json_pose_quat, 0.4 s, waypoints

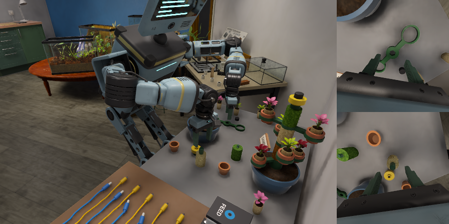R 504 -198 837, 1 0 -100, -31 -95 0, 63. L 475 179 770, 0 1 -100, -50 87 0, 64. Base. Camera 800 -826 1373, -52 69 -50, 81 59 -2
{"right": {"position": [0.504, -0.198, 0.837], "rotation": [0.000, -0.988, 0.155, -0.004], "gripper": 0.063}, "left": {"position": [0.475, 0.179, 0.770], "rotation": [0.000, -0.258, 0.966, 0.003], "gripper": 0.064}, "base": [0.000, 0.000, 0.000]}

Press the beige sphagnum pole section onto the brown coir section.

{"left": {"position": [0.475, 0.177, 0.750], "rotation": [0.000, -0.259, 0.966, 0.003]}}
